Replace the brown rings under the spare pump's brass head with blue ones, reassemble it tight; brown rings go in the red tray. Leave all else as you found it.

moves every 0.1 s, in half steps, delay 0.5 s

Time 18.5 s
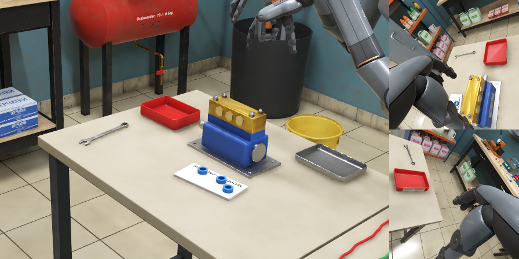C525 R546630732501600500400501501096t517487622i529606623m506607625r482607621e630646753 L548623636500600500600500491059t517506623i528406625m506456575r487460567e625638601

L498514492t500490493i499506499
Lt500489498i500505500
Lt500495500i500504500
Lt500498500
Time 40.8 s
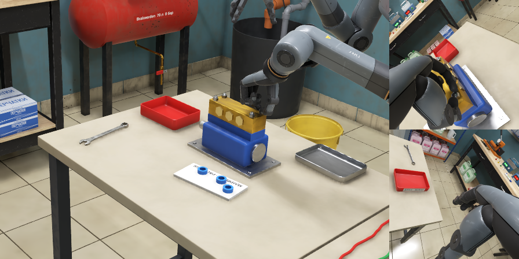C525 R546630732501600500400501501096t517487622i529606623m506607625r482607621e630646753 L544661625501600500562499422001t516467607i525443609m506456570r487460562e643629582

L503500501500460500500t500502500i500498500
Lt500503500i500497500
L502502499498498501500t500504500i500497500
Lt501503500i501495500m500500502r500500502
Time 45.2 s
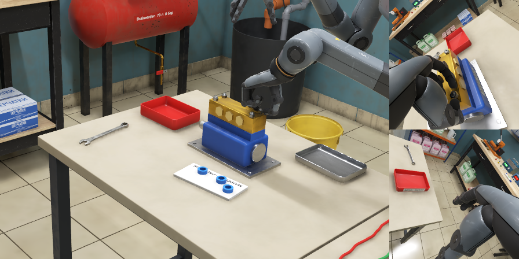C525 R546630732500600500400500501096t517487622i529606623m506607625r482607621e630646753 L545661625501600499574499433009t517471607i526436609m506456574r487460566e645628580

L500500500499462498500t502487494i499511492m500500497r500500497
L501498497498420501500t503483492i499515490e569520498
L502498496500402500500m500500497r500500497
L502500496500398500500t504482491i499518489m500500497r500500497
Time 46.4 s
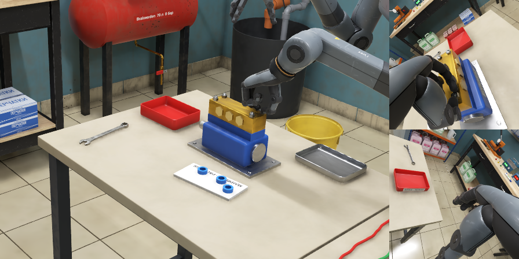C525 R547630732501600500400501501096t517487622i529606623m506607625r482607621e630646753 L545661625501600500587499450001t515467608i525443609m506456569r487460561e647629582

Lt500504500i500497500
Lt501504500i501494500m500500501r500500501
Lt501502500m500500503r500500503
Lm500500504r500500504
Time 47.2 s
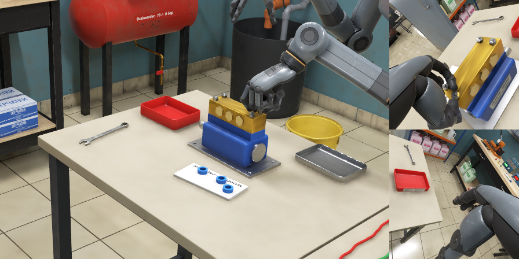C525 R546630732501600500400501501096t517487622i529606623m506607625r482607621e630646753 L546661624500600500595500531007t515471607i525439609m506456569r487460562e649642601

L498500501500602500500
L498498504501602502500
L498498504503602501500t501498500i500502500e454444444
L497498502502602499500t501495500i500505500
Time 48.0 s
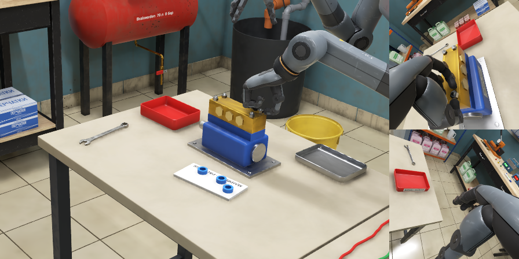C525 R547630732500600500400500501096t517487622i529606623m506607625r482607621e630646753 L545661625500600499585499447009t517472607i525436609m506456575r487460566e647628581

L500498500502518499500t500498499i500502499
L502500499500462500500t501489496i499508494m500500498r500500498
L502500496500420500500t502482492i499514490m500500497r500500497
L502500496500402500500t502486493i499512492e581520498
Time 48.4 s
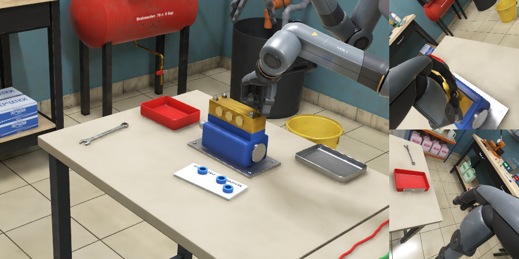C525 R546630732500600500400500501096t517487622i529606623m506607625r482607621e630646753 L545661625500600499526499403003t517468608i525441609m506456575r487460566e632620576

L502500496500398500500t504484493i499515491m500500497r500500497
L502500496500398500500t504484492i499516490m500500497r500500497e570536523
L503500498500398500500m500500497
L503500498500398500500t504483491i499518488m500500497r500500497e541558560
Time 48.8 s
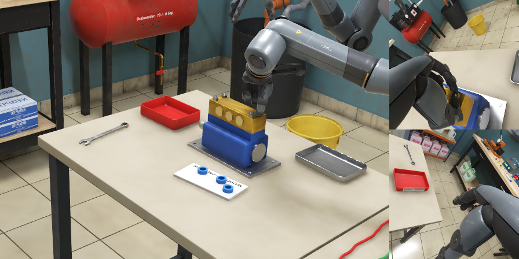C525 R546630732501600500400501501096t517487622i529606623m506607625r482607621e630646753 L544661626500600500512500401001t517468607i525444608m506456574r487460566e629619576

L503500498500398500500t503486493i499514491
L504500500498398501500t501495498i500505497m500500501r500500501
L504500500498404501500t500501500i500499500
L504500500500440500500t500502500
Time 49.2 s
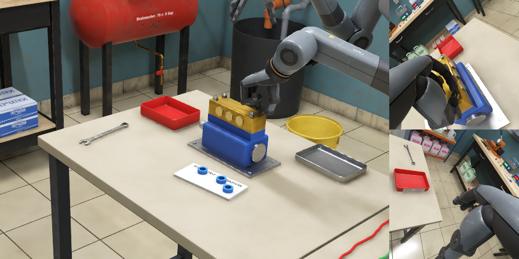C525 R546630732501600500400501501096t517487622i529606623m506607625r482607621e630646753 L544661625500600500576500434000t516466607i525443609m506456570r487460562e644625578

L503500501500484500500t500503500i500498500
L500502500500536500500t500503500i500497500
L497502499500580500500t500504500i500494500m500500501r500500501
L498500501500598500500t501503500m500500503r500500503
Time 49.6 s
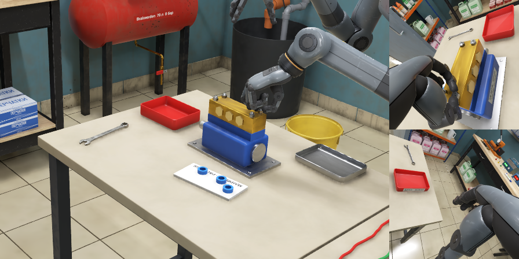C525 R546630732501600500400501501096t517487622i529606623m506607625r482607621e630646753 L545661624500600500600500504000t516466607i525443609m506456568r487460560e650637592

L497498502500602500500m500500504r500500504
L497498502502602499500m500500504
L498498504503602501500t500498500i499503499m500500503r500500503e454442446
L498498504503602501500t500495500i499505499
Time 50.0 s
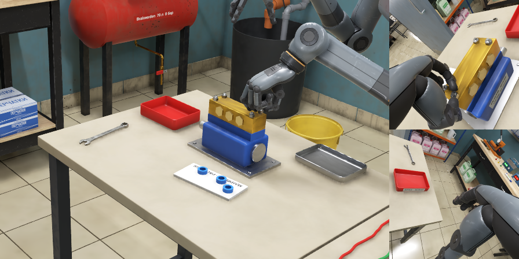C525 R546630732501600500400501501096t517487622i529606623m506607625r482607621e630646753 L545661625500600500598500519004t516469607i525441609m506456569r487460561e650639595

L498498504503602501500i499505500e426466482
L499496503503602501500i499505500
L499496503503596501500t500503500i499505500
L499496503502562499500t501500499i500503498
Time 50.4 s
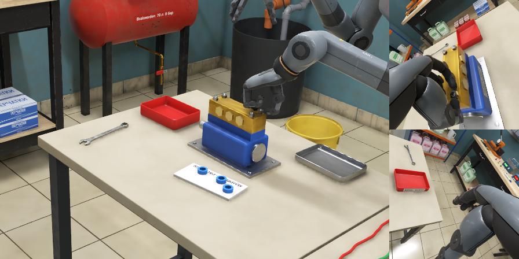C525 R547630732500600500400500501096t517487622i529606623m506607625r482607621e630646753 L545661624501600499585499448009t517471607i526436609m506456573r487460565e647626579

L498498501500518500500t501492496i499509494m500500497r500500497
L501500497500464500500t502484493i499514490
L502500496500420500500t502485493m500500497r500500497
L502500496500402500500t502488495i499511493m500500497r500500497e580518496
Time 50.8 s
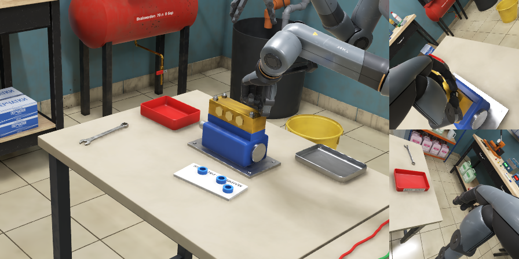C525 R547630732500600500400500501096t517487622i529606623m506607625r482607621e630646753 L545661625500600500527500404003t517468607i525441609m506456575r487460567e632618574

L501500497500398500500t504486493i499513491m500500497r500500497
L501500497500398500500t505485492i499515490m500500497r500500497e567536522
L502500496500398500500t505484491i499516489m500500497r500500497
L503500498500398500500t505482491i499518489m500500497e541560557
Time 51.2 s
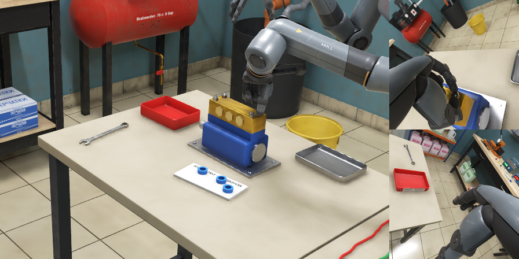C525 R546630732501600500400501501096t517487622i529606623m506607625r482607621e630646753 L544661626500600500512500401002t517468607i525443608m506456573r487460565e628617575

L503500498500398500500t503486494i499514492
L503500498500398500500t501495498i500505497m500500501r500500501
L504500500500406500500t500501500i500500499m500500502
L504500500500438500500t500502499i500499499
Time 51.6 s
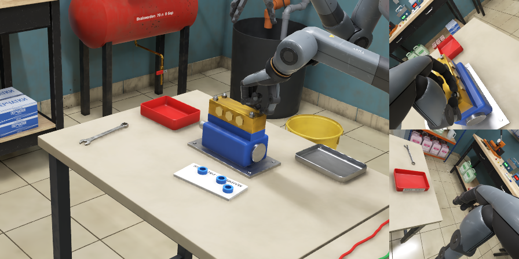C525 R546630732501600500400501501096t517487622i529606623m506607625r482607621e630646753 L545661625500600500575499434002t516467607i525443609m506456569r487460561e644622576

L503500501500476500500t500503500i500498500
Lt500504500i500497500
Li500496500
hold
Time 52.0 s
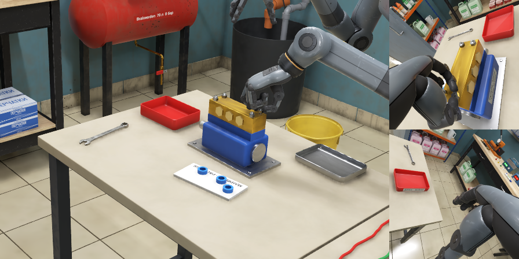C525 R546630732501600500400501501096t517487622i529606623m506607625r482607621e630646753 L545660624500600500600500504001t516467607i525443609m506456567r487460559e649635589

Li500497500m500500503r500500503
Lt501500500m500500504r500500504
L500500500m500500505r500500505
L500500500500522500500
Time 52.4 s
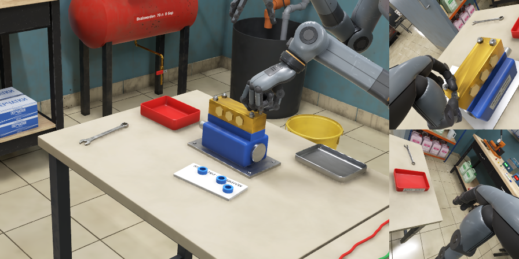C525 R546630732501600500400501501096t517487622i529606623m506607625r482607621e630646753 L546660624500600501595500531005t516470607i525440609m506456568r487459560e648639596

L497500499500564500500t501500501m500500502r500500502
L497500499500592500500m500500501r500500501
L497500499500600500500m500500501
L498498501501602502500
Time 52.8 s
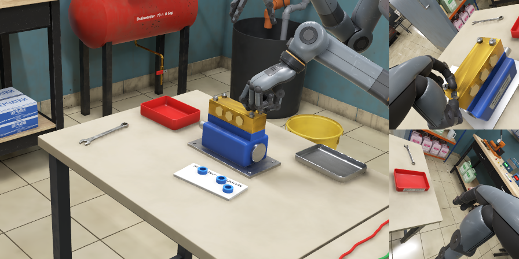C525 R546630732501600500400501501096t517487622i529606623m506607625r482607621e630646753 L546660624500600501595500531008t516471607i525437609m506456571r487460563e648639596

L498498504503602501500
L498498504502602499500t500496500i500505500e446446458
L498498504502602499500
L499498503503602501500t500496500i500505500
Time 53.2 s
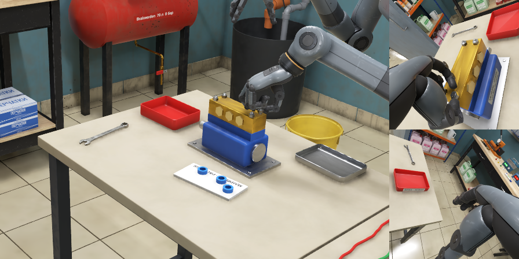C525 R546630732501600500400501501096t517487622i529606623m506607625r482607621e630646753 L545661625501600500600499492008t517471608i525436609m506456574r487460566e650633587

L499498503503602501500t500502500i500505500
L499498503502580499500i500505500
L499498503502540499500t500499498i500503498
L502500499500490500500t501490495i499508494m500500497r500500498
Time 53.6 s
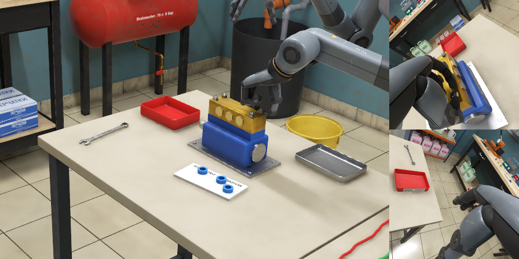C525 R547630732500600500400500501096t517487622i529606623m506607625r482607621e630646753 L545661625500600499567499426007t517471608i525437609m506456575r487460566e642620574

L502500496499438498500t502484492i499513490r500500497e553512491
L504500495499408498500t502487494i499511493m500500497
L502500496500400500500t503486494i499513492m500500497r500500497
L502500496500398500500t504485494i499514492m500500497r500500497e575526508
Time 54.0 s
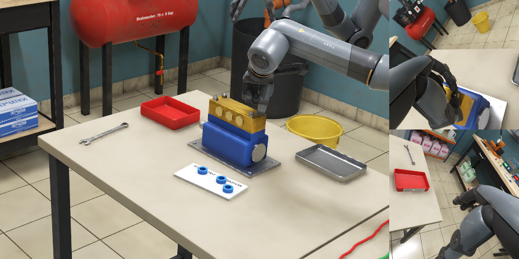C525 R546630732500600500400501501096t517487622i529606623m506607625r482607621e630646753 L544660625500600500504500400004t517470608i525443609m506456575r487460566e626615574

L503500498500398500500i499515491m500500497
L505502497500398500500t504484492i499516490m500500497r500500497e551558546
L504502500501398502500
L504502500500398500500t502492496i499509495m500500499r500500499
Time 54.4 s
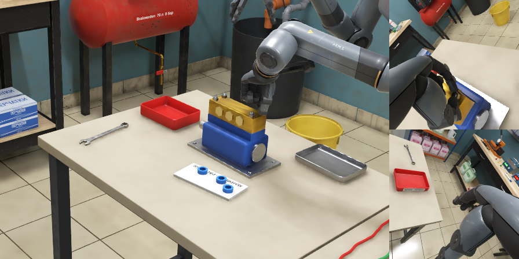C525 R546630732501600500400501501096t517487622i529606623m506607625r482607621e630646753 L544660625500600500538499407001t516467606i525444608m506456572r487460564e634616573

L504502500500398500500t500501500i500501500m500500502r500500502
L505502501500422500500i500499500m500500502r500500502
L504502502500460500500t500502500i500498500
L500502500499510498500t500503500i500497500
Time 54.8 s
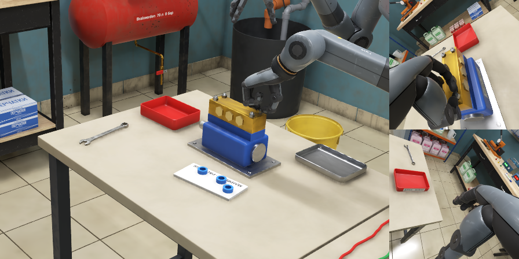C525 R546630732501600500400501501096t517487622i529606623m506607625r482607621e630646753 L545660624501600500591499458000t516466607i525443609m506456568r487460561e647624578

L499500498500560500500t500504500i500497500
L499500498500590500500i501495500m500500502r500500502
L498500501500600500500t501502501m500500504r500500504
L498498504501602502500m500500504r500500504
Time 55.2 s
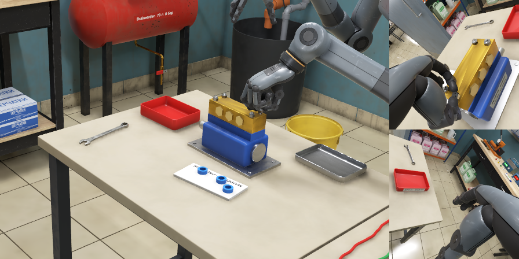C525 R546630732501600500400501501096t517487622i529606623m506607625r482607621e630646753 L545660624500600501597500526001t516467607i525443609m506456569r487460561e648637592

L496498505503602501500m500500503r500500503
L498498504503602501500t501494500i500505500m500500502r500500502e446442458
L497496502503602501500
L499496503503602501500i499505500m500500501e424476497
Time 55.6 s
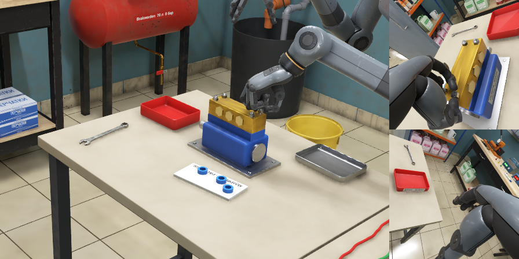C525 R547630732501600500400501501096t517487622i529606623m506607625r482607621e630646753 L545661624501600500600499492006t516470607i525439609m506456570r487460562e649631585

L499498503502602499500t500502500i500505500
L500498504502582499500t500500498i500504497
L499498503502542499500t501492495i499510494m500500497r500500498
L500500500500490500500t502483491i499515489r500500497
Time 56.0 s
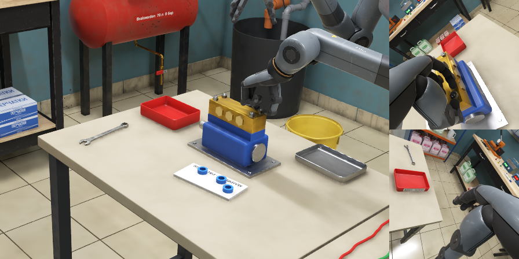C525 R546630732500600500400500501096t517487622i529606623m506607625r482607621e630646753 L545661625500600499567499426007t517470608i525437609m506456574r487460566e642617572

L501500497500438500500i499514491m500500497
L501500497500406500500i499515490m500500497r500500497
L501500497500398500500t504483491m500500497r500500497e577514493
L501500497500398500500i499516489m500500497
